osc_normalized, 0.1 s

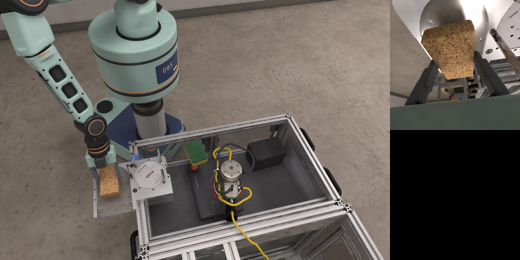R 228 -473 74, 25 -24 -94, 70 71 0, 61. Camera 722 -705 939, -33 53 -78, 85 53 0

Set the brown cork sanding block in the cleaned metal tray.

[0.002, -0.003, -0.039, 0.000, 0.000, 0.000, -0.30]
